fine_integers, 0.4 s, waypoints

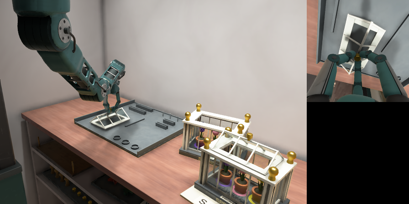R 526 336 85, -1 1 -100, -10 -99 0, 13, tips 0 -15 153, 12 7 153, -13 7 152. Base. Camera -224 -667 573, 69 64 -34, 69 -73 2
52550,33638,8511,-31323,1594,109,1282,0,-1545,15324,1227,708,15323,-1256,725,15229,0,0,0

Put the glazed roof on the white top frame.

53687,28760,12658,-31154,3536,99,44,0,-586,14902,95,-2,14720,-470,233,14790,0,0,1
